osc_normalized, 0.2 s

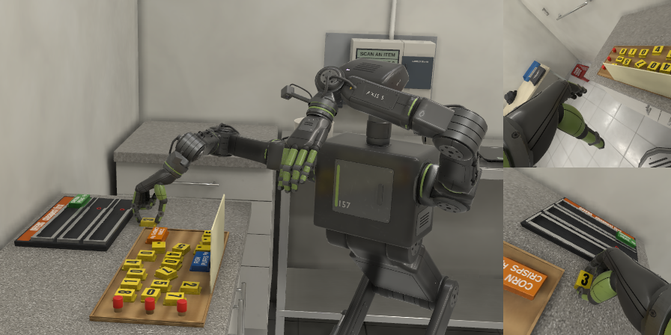R 356 -500 20, 19 11 -98, 48 -87 -1, 20, tips 15 23 124, 15 72 125, 7 43 74, -10 40 66, -22 39 59. L 426 -8 238, 0 0 -100, -100 0 0, 96, tips 15 12 123, 21 -106 124, 4 -106 125, -13 -107 122, -28 -104 102. Base. Camera 1713 714 671, -81 -53 -27, -55 83 3

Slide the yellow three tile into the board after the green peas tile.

[0.000, 0.001, 0.011, 0.000, 0.000, 0.000, 0.63, -0.003, 0.006, -0.003, 0.003, -0.001, -0.003, 0.000, 0.000, 0.000, 0.000, 0.000, 0.000, 0.000, 0.000, 0.000, 0.000, 0.000, 0.000, 0.000, 0.000, 0.000, -1.00, 0.000, 0.000, 0.000, 0.000, 0.000, 0.000, 0.000, 0.000, 0.000, 0.000, 0.000, 0.000, 0.000, 0.000, 0.000, 0.000, 0.000, 0.000]
